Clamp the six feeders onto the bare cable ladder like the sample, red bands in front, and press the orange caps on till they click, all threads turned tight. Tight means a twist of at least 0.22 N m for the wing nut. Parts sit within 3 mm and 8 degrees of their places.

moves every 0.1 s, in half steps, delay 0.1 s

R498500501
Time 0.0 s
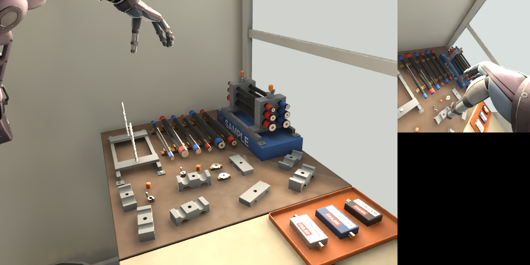C527 R464537453500600500578500563080t513490603i518589604m503590605r489590602l476588586e415501379

B503499496
B509497486
B518495472
B528492459
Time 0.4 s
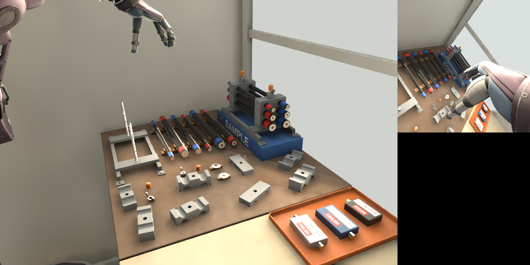C527 R466536450500600500580500561080t513490603i518589604m503590605r489590602l476588586e416501378

B536489447
B542486436
R503500503 B547484428
B550483423
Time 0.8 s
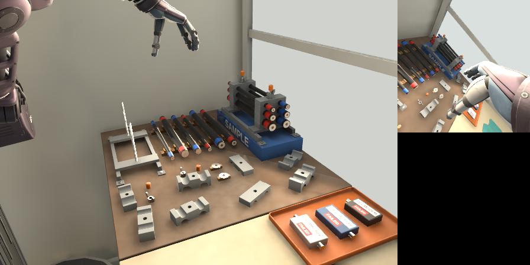C527 R483537433500600500588500547080t513490603i518589604m503590605r489590602l476588586e421501371

B551482422
B551482422
B549483426
B544486432
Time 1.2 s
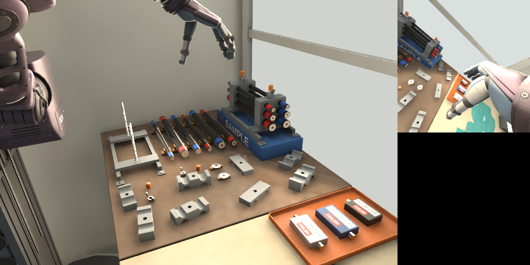C527 R502537406500600500596500526080t513490603i518589604m503590605r489590602l476588586e426501359

B538488441
B531490451
B523492465
B515496478
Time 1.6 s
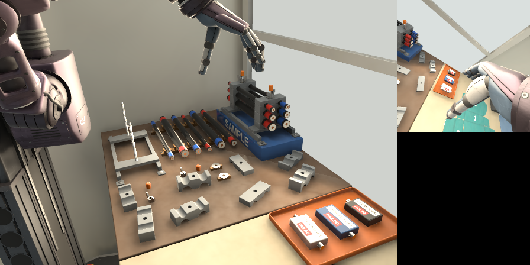C527 R510537383500600500599500510080t513490603i518589604m503590605r489590602l476588586e428501349

hold
R495498506
hold
hold
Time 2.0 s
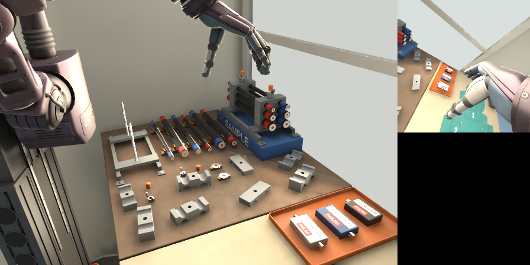C527 R511537380500600500600500508080t513490603i518589604m503590605r489590602l476588586e429501347

hold
hold
hold
hold
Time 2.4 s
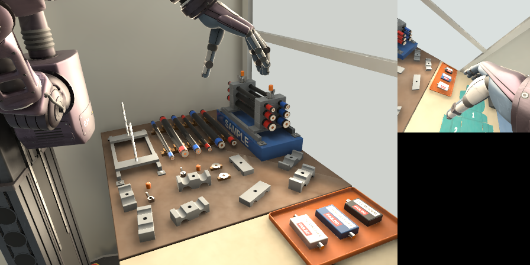C527 R511537380500600500600500508080t513490603i518589604m503590605r489590602l476588586e429501347

hold
Rr500497501
Ri501500500m501500500r500480500l501490505
Ri502500500r501451484l504464503
Rm502500500r502449462l506447484
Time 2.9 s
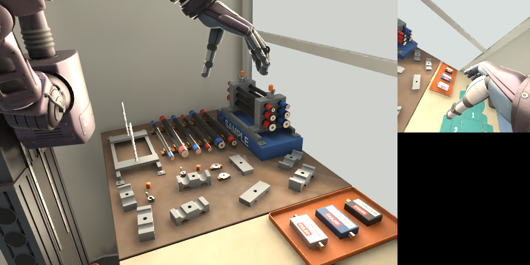C527 R511537380500600500600500508080t513490603i518589604m504590605r489584603l477586587e429501347

Rr502467457l505457462
Rl502481463
Rl500498478
Rl500501493
